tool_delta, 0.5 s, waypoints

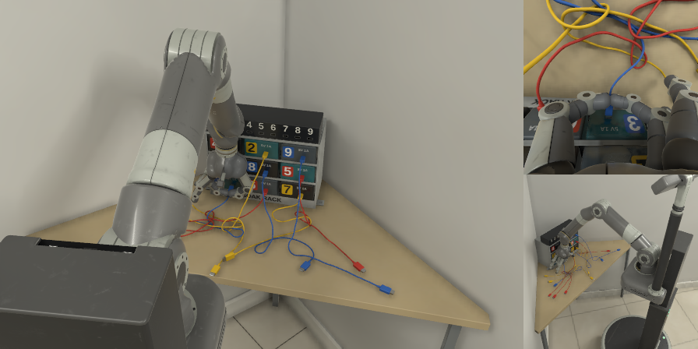R -104 911 1157, -2 99 15, -98 -5 18, 0, tips 0 -12 158, 30 95 176, 0 8 160, -30 103 173. Base. Camera 955, 0 59 81, 100 1 0

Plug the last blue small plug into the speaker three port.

R493502489499497495500t500521486i500499501m500469475r500505496 B500500500
